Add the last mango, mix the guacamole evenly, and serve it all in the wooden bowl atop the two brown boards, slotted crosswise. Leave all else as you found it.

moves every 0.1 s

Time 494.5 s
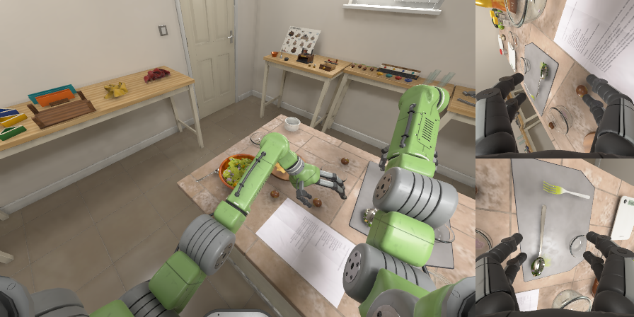C545 R644615357536593490578465448100t519442646i518558646m482558647r482442647e582574299 L569626334571566477437575519099t519558647i518443647m482443647r482558646e480602287 E500545

hold
hold
hold
hold
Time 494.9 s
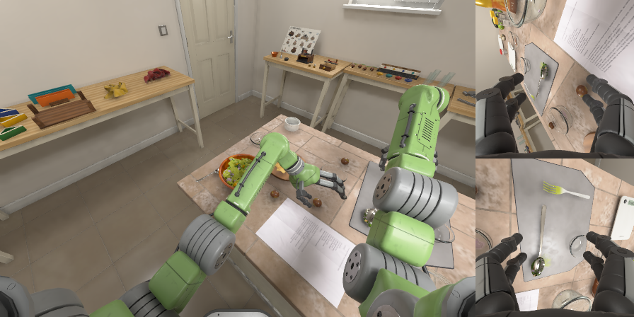C545 R644615357536593490578465448100t519442646i518558646m482558647r482442647e582574299 L569626334571566477437575519099t519558647i518443647m482443647r482558646e480602287 E500545

hold
hold
hold
hold
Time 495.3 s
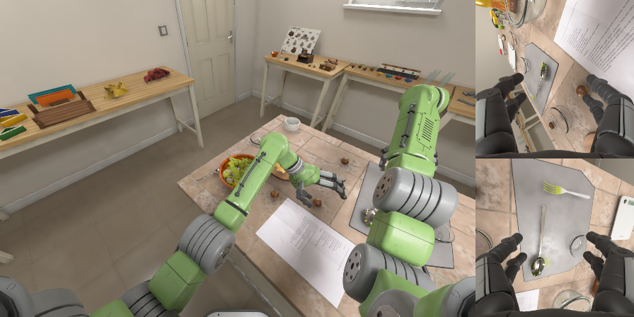C545 R644615357536593490578465448100t519442646i518558646m482558647r482442647e582574299 L569626334571566477437575519099t519558647i518443647m482443647r482558646e480602287 E500545

hold
hold
hold
hold
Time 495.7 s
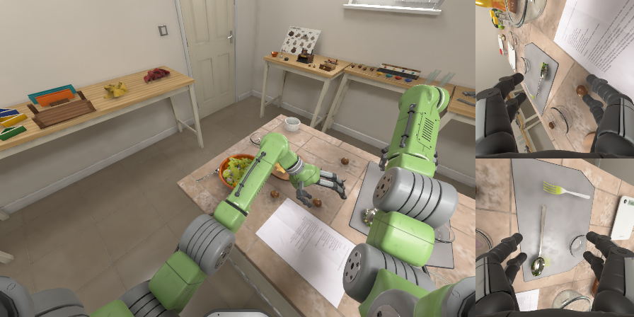C545 R644615357536593490578465448100t519442646i518558646m482558647r482442647e582574299 L569626334571566477437575519099t519558647i518443647m482443647r482558646e480602287 E500545

hold
hold
hold
hold
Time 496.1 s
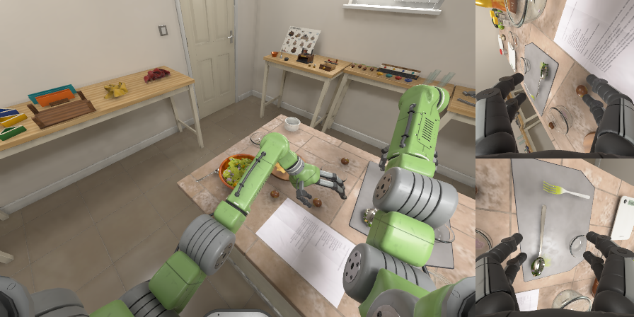C545 R644615357536593490578465448100t519442646i518558646m482558647r482442647e582574299 L569626334571566477437575519099t519558647i518443647m482443647r482558646e480602287 E500545

hold
hold
hold
hold
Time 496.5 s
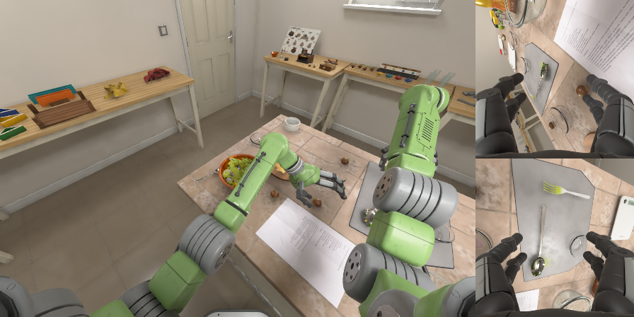C545 R644615357536593490578465448100t519442646i518558646m482558647r482442647e582574299 L569626334571566477437575519099t519558647i518443647m482443647r482558646e480602287 E500545

hold
hold
hold
hold
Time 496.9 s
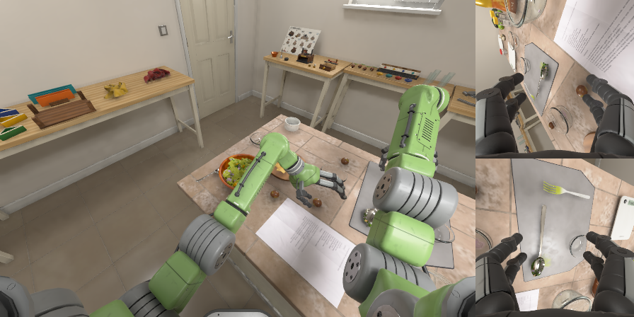C545 R644615357536593490578465448100t519442646i518558646m482558647r482442647e582574299 L569626334571566477437575519099t519558647i518443647m482443647r482558646e480602287 E500545

hold
hold
hold
hold
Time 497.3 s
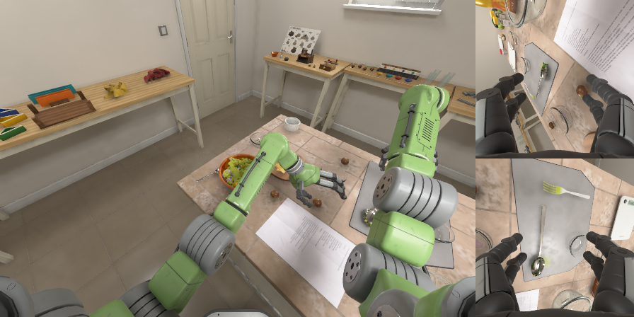C545 R644615357536593490578465448100t519442646i518558646m482558647r482442647e582574299 L569626334571566477437575519099t519558647i518443647m482443647r482558646e480602287 E500545

hold
hold
hold
hold
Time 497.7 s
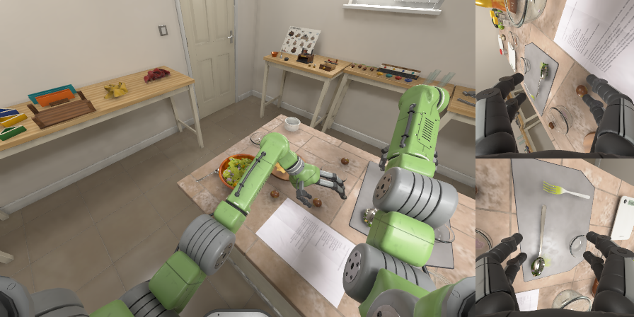C545 R644615357536593490578465448100t519442646i518558646m482558647r482442647e582574299 L569626334571566477437575519099t519558647i518443647m482443647r482558646e480602287 E500545

hold
hold
hold
hold
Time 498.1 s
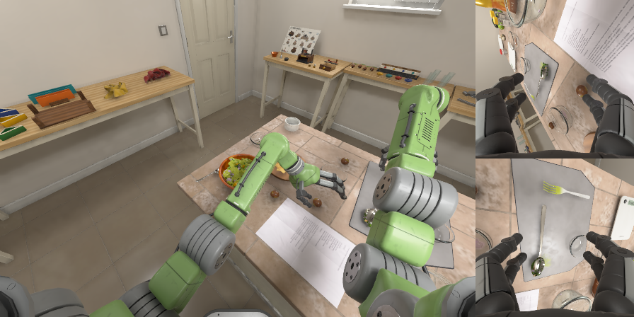C545 R644615357536593490578465448100t519442646i518558646m482558647r482442647e582574299 L569626334571566477437575519099t519558647i518443647m482443647r482558646e480602287 E500545

hold
hold
hold
hold
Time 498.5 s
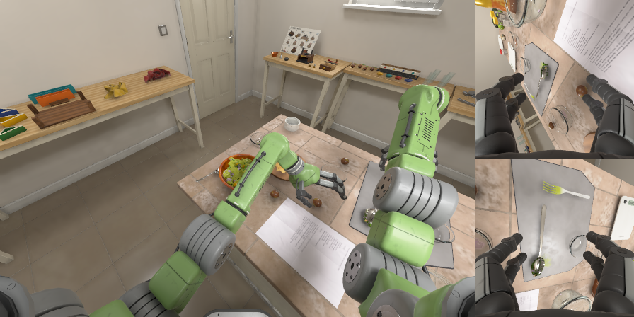C545 R644615357536593490578465448100t519442646i518558646m482558647r482442647e582574299 L569626334571566477437575519099t519558647i518443647m482443647r482558646e480602287 E500545

hold
hold
hold
hold
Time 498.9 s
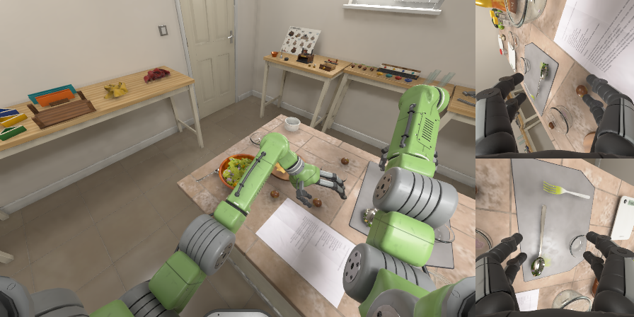C545 R644615357536593490578465448100t519442646i518558646m482558647r482442647e582574299 L569626334571566477437575519099t519558647i518443647m482443647r482558646e480602287 E500545

hold
hold
hold
hold
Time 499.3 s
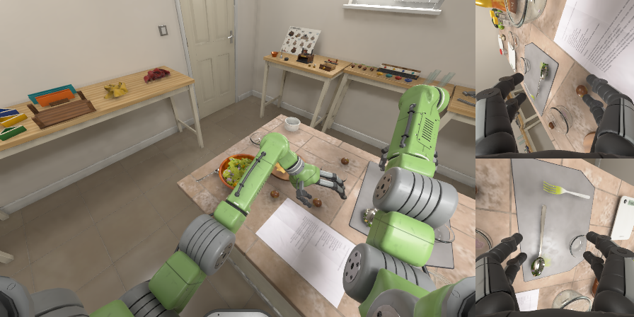C545 R644615357536593490578465448100t519442646i518558646m482558647r482442647e582574299 L569626334571566477437575519099t519558647i518443647m482443647r482558646e480602287 E500545

hold
hold
hold
hold
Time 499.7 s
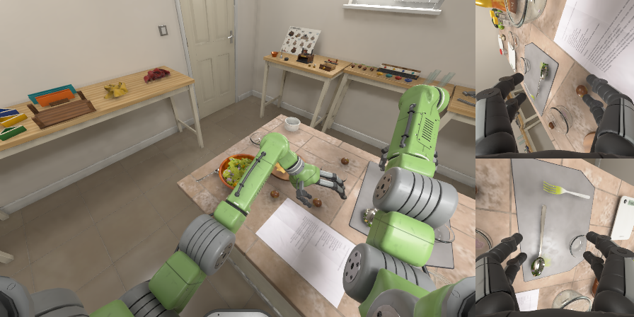C545 R644615357536593490578465448100t519442646i518558646m482558647r482442647e582574299 L569626334571566477437575519099t519558647i518443647m482443647r482558646e480602287 E500545

hold
hold
hold
hold
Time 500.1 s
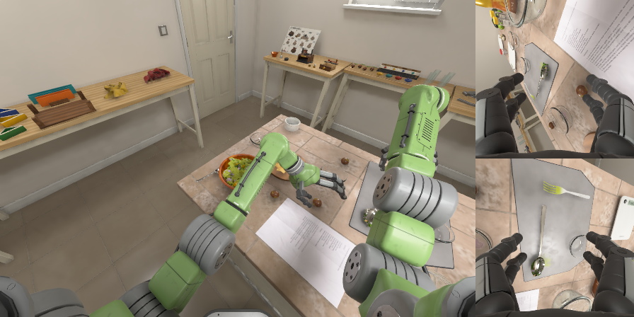C545 R644615357536593490578465448100t519442646i518558646m482558647r482442647e582574299 L569626334571566477437575519099t519558647i518443647m482443647r482558646e480602287 E500545

hold
hold
hold
hold
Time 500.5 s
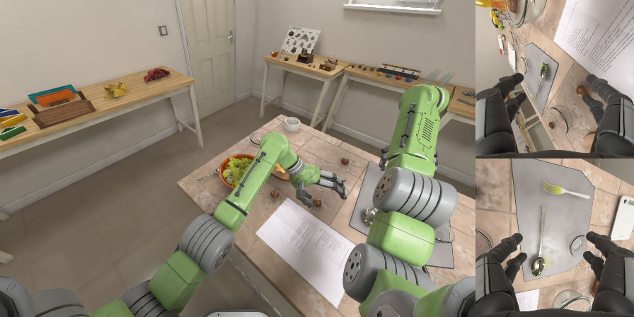C545 R644615357536593490578465448100t519442646i518558646m482558647r482442647e582574299 L569626334571566477437575519099t519558647i518443647m482443647r482558646e480602287 E500545

hold
hold
hold
hold
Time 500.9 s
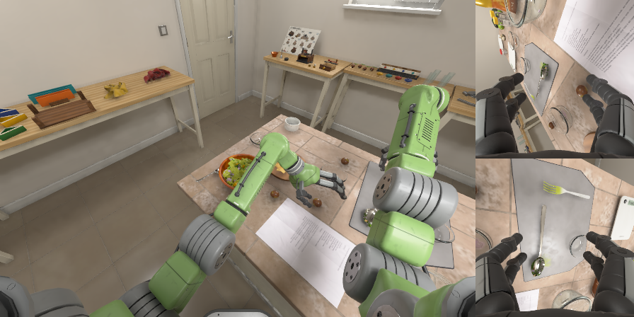C545 R644615357536593490578465448100t519442646i518558646m482558647r482442647e582574299 L569626334571566477437575519099t519558647i518443647m482443647r482558646e480602287 E500545

hold
hold
hold
hold
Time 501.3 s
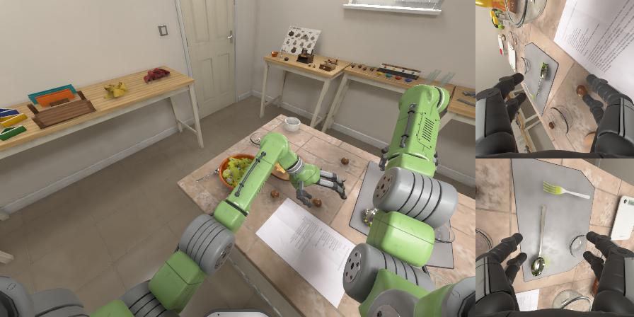C545 R644615357536593490578465448100t519442646i518558646m482558647r482442647e582574299 L569626334571566477437575519099t519558647i518443647m482443647r482558646e480602287 E500545

hold
hold
hold
hold
